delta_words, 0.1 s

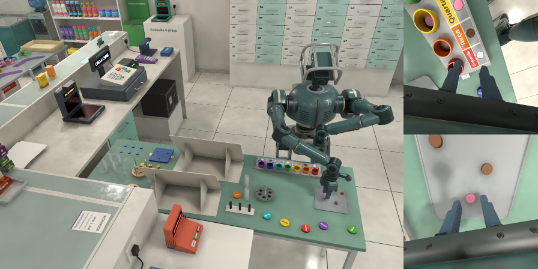R 597 1295 1160, -1 100 0, -1 0 -100, 34. L 598 1249 1385, -1 100 0, 80 1 60, 34. Base. Camera 1335, -3 60 80, 100 6 0

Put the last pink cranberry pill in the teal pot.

R down 12 L right 0 B500500500
